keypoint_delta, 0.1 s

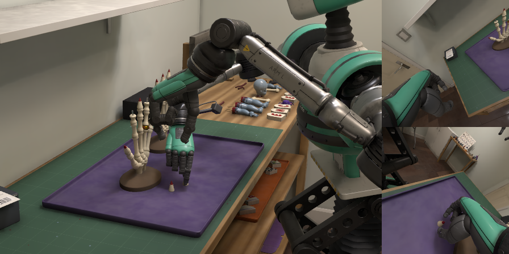R 2 613 1445, 0 100 0, 4 0 -100, 16, tips 15 25 124, 15 69 126, 6 43 74, -10 40 66, -22 39 60. L -24 340 999, 0 100 1, 96 0 -29, 16, tips 15 -25 125, 15 -68 125, 7 -44 74, -10 -41 66, -22 -39 60. Base. Camera 644, 1 31 95, 100 -3 0

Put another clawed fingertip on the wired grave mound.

R500504500500501495500501504t500500500i500500500m500500499r500500500l500500499 L500500500496500501504500499t500500500i500501500m500500500r500500500l500499500 B500500500
